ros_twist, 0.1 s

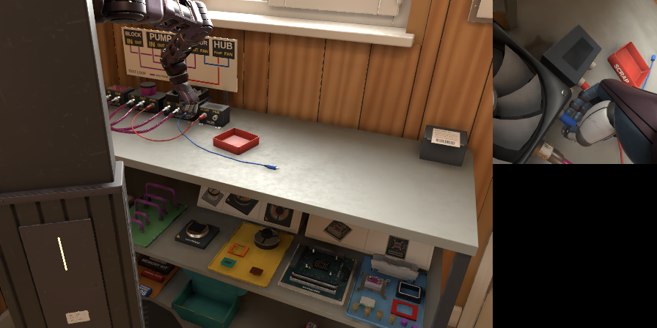R 513 -319 42, 21 27 -94, -57 -74 -34, 12, tips 13 27 104, 21 51 105, 5 51 105, -8 34 55, -18 33 50. Base. Camera -886 -204 592, 85 -21 -48, -23 -97 2

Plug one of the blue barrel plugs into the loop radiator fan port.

twist: {linear: {x: 0.000, y: 0.000, z: 0.000}, angular: {x: 0.00, y: 0.00, z: 0.00}}
gripper: {position: 0.000}
thumb: {thumb_x: 0.005, thumb_y: 0.076, thumb_z: -0.028}
index: {index_x: -0.003, index_y: -0.074, index_z: -0.018}
middle: {middle_x: 0.001, middle_y: -0.039, middle_z: -0.014}
ring: {ring_x: 0.000, ring_y: 0.000, ring_z: 0.000}
little: {little_x: 0.000, little_y: 0.000, little_z: 0.000}
cmd_vel: {linear: {x: 0.000, y: 0.000}, angular: {z: 0.00}}
